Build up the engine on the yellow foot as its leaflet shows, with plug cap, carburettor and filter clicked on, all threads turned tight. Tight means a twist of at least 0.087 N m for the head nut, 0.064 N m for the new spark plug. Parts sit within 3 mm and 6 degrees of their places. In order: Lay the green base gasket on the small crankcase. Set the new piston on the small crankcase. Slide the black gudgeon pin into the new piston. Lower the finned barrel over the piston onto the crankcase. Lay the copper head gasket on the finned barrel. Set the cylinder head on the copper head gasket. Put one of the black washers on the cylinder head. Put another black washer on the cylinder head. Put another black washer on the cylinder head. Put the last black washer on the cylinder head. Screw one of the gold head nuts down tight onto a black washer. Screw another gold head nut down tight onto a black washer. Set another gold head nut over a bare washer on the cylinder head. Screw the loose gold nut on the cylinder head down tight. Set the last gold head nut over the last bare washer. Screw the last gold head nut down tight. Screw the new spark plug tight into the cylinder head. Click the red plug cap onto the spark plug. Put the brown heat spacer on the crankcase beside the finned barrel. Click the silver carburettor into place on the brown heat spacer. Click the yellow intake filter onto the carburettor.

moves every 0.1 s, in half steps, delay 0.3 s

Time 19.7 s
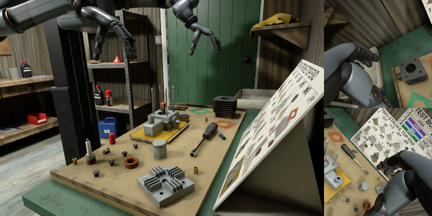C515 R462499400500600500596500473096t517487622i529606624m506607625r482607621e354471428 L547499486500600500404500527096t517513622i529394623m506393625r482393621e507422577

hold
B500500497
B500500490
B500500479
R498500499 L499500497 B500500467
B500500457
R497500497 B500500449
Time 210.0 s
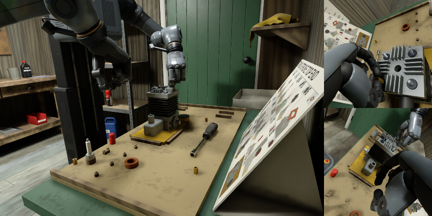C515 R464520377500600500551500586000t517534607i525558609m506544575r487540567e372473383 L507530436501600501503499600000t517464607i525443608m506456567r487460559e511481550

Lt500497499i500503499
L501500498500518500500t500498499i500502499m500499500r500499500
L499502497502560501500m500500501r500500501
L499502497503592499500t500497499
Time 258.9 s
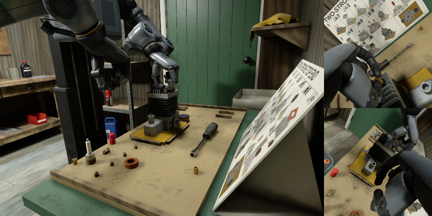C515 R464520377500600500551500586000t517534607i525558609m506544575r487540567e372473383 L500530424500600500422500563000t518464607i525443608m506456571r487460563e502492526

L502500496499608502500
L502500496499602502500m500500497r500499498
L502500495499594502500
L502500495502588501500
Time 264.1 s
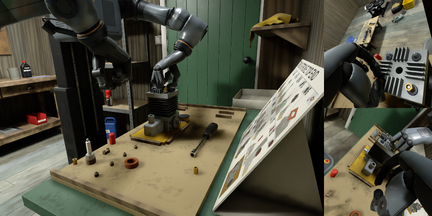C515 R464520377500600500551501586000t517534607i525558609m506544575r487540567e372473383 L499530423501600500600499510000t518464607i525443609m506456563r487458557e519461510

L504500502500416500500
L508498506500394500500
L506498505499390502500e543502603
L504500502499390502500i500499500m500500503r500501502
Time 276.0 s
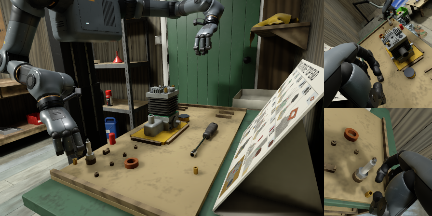C515 R431565373500600500558500418008t517530607i525564609m506544575r487540567e353502454 L542503471500600500551500586003t517468607i525440609m506456575r487460567e520438568

hold
R500508500500502500500e501500498
R500518500498504499500e500500496
R500522500e498500490
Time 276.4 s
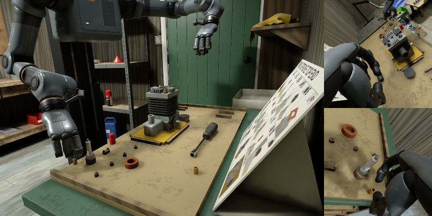C515 R431565373499600500556500417008t517530607i525564609m506544575r487540567e354502454 L542503471500600500552500586003t517468607i525440609m506456575r487460567e520438568

R501518498e496500489
R500510500e497500492
hold
hold
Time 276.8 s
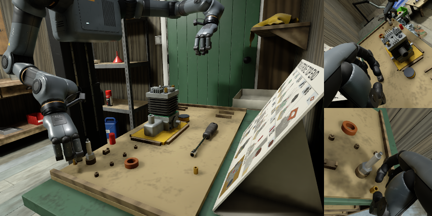C515 R430569373499600499555500416008t517530607i525564609m506544575r487540567e353502453 L542503471500600500552500586003t517468607i525440609m506456575r487460567e520438568

Rt500503500i500497500
R500500500t500505500i500495500
Ri500495500
Ri500495500
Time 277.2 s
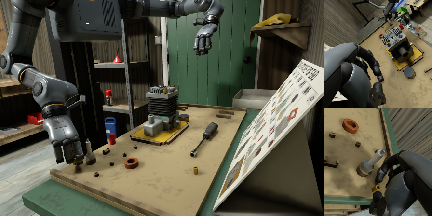C515 R431570373500600499555500416008t517530607i525564609m506544575r487540567e353502452 L542503471500600500552500586003t517468607i525440609m506456575r487460567e520438568

Ri500495500
Rt500499500i500497500
Rt500500499i500499498r500500499
Rt501503498i500497497m500500497r500500497
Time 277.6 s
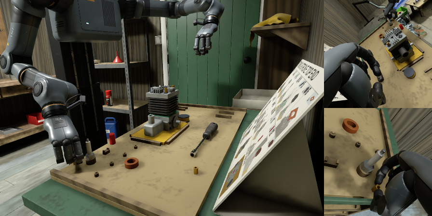C515 R431570373500600499555500416000t517534607i525557609m506544575r487540567e353502452 L542503471500600500552500586003t517468607i525440609m506456575r487460567e520438568

Rt501505497i500496497
Rt501505498m500500497r500500497
Rt501505498i500495498m500500497r500500497
Rm500500497r500500497
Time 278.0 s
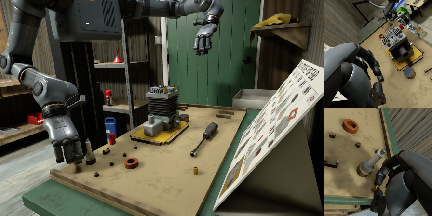C515 R431570373500600499555500416000t517534607i525556608m506544573r487540565e353502452 L542503471500600500552500586003t517468607i525440609m506456575r487460567e520438568

Rm500500497r500500497
R500498500t501506499m500500497r500500497
R501492498
R502484495i500494497m500500497r500501497
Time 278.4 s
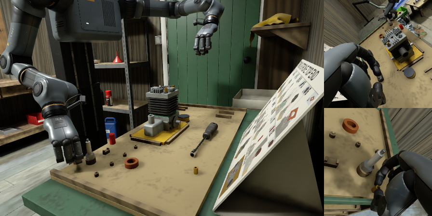C515 R431570373500600499555500416000t517534606i525556608m506544570r487540562e353502453 L542503471500600500552500586003t517468607i525440609m506456575r487460567e520438568

R513466486
R527448475
R548432472500496500500m500501498r500501499
R568424476
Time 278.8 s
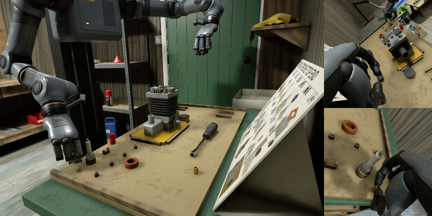C515 R431568373499600499555500416000t517535607i525556609m506544566r487541559e353502452 L542503471500600500552500586003t517468607i525440609m506456575r487460567e520438568

R585422497502496501500
R592426520502494501500
R594432541500494500500
R593438556500496500500
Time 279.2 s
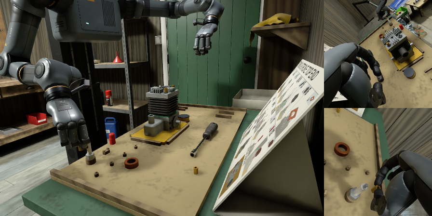C515 R441555367500600499556499417000t517535607i525556609m506545564r487542557e357504444 L542503471500600500552500586003t517468607i525440609m506456575r487460567e520438568

R591444566500496500500e562516489
R588450573500494500500e563512492
R585456579500494500500e559510487
R583460584500496500500e556506475
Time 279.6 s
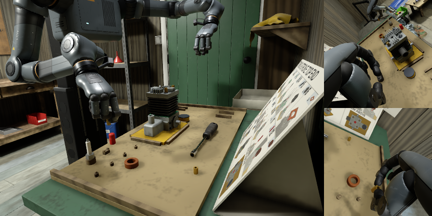C515 R460540375500600500559500419000t517535607i525556609m506545564r486542557e370509438 L542503471500600500552500586003t517468607i525440609m506456575r487460567e520438568

R577464590500496500500e555502470
R571468594500494500500e557500471
R567470599503494499500e559496468
R560476604502494501500e560494475
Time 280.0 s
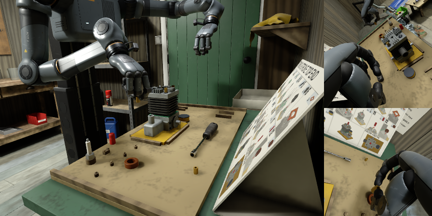C515 R479530392500600499562500421000t517535607i525556609m506545564r486542557e382511435 L542503471500600500552500586003t517468607i525440609m506456575r487460567e520438568

R549484610e557492482
R535492615500496500500e548492487
R509504610501496498500e527496495
R485512599e503504512
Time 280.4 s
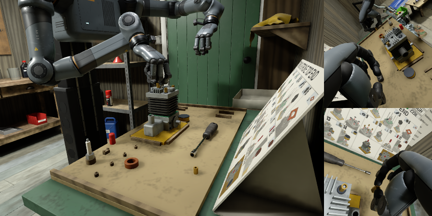C515 R494524413499600499564500424000t517535607i525556609m506545564r486542557e395510429 L542503471500600500552500586003t517468607i525440609m506456575r487460567e520438568

R475516570
R476514542502498501500
R485508518
hold
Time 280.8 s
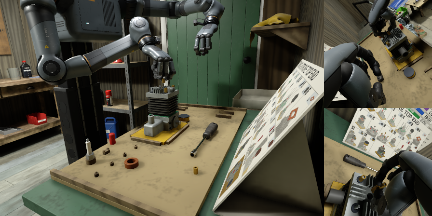C515 R497525436500600499566499425000t517535607i525556609m506545564r486542557e401510428 L542504471500600500552500586003t517468607i525440609m506456575r487460567e520438568

R500502500502500501500
hold
R498500499
hold
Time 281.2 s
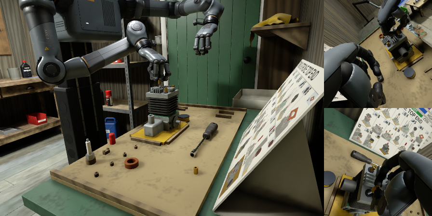C515 R494527442500600499566500425000t517535607i525556609m506545564r486542557e399510431 L542503471500600500552500586003t517468607i525440609m506456575r487460567e520438568

R498500499496500498500
R500500500490500498500
R500504500490500498500
R500508500
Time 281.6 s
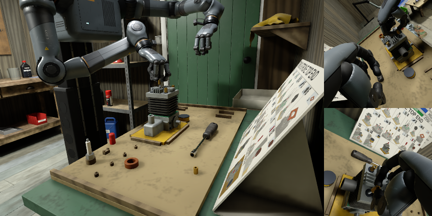C515 R494527442500600500566500425000t517535607i525556609m506545564r486542557e398510431 L542503471500600500552500586003t517468607i525440609m506456575r487460567e520438568

R500510500
R500512500
R500512500
R500510500
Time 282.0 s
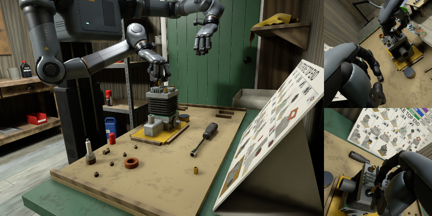C515 R494528441501600494566495425000t517535607i525556609m506545564r486542557e398510430 L542503471500600500552500586003t517468607i525440609m506456575r487460567e520438568

R500508500
hold
hold
Rt500504498i499495498
